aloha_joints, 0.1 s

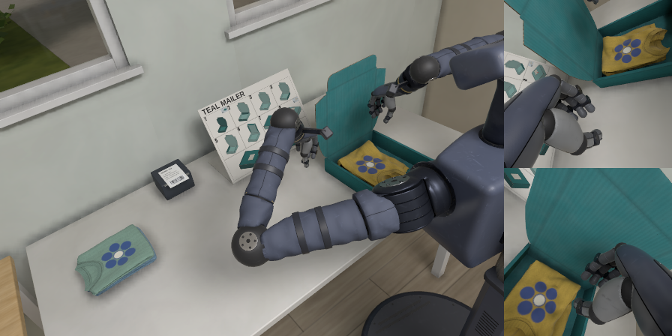R joints 105 33 -84 126 70 -89 83, 453 -45 231, 5 1 -100, 98 17 5, 29, tips 15 26 124, 21 69 126, 4 70 125, -12 70 122, -27 72 109. L joints 57 71 -32 125 98 -80 -2, 419 244 212, 0 0 -100, -61 79 0, 26, tips 15 -26 125, 21 -68 125, 4 -68 125, -13 -67 122, -27 -69 109. Torso joints 614. Base. Camera -322 664 902, 74 -24 -63, -41 -90 -14
[0.991, 1.246, -0.561, 2.189, 1.708, -1.397, -0.030, 0.27, 0.015, -0.026, 0.125, 0.021, -0.068, 0.125, 0.004, -0.068, 0.125, -0.013, -0.067, 0.122, -0.027, -0.069, 0.109, 1.838, 0.581, -1.460, 2.198, 1.214, -1.560, 1.445, 0.30, 0.015, 0.026, 0.124, 0.021, 0.069, 0.126, 0.004, 0.070, 0.125, -0.012, 0.070, 0.122, -0.027, 0.072, 0.109, 0.614, 0.000, 0.000, 0.000]

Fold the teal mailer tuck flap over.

[0.991, 1.246, -0.561, 2.188, 1.709, -1.398, -0.031, 0.27, 0.015, -0.026, 0.125, 0.021, -0.068, 0.125, 0.004, -0.068, 0.125, -0.013, -0.067, 0.122, -0.027, -0.069, 0.109, 1.897, 0.566, -1.412, 2.147, 1.282, -1.589, 1.400, 0.31, 0.015, 0.025, 0.124, 0.021, 0.069, 0.126, 0.004, 0.070, 0.125, -0.012, 0.070, 0.122, -0.027, 0.072, 0.109, 0.613, 0.000, 0.000, 0.000]
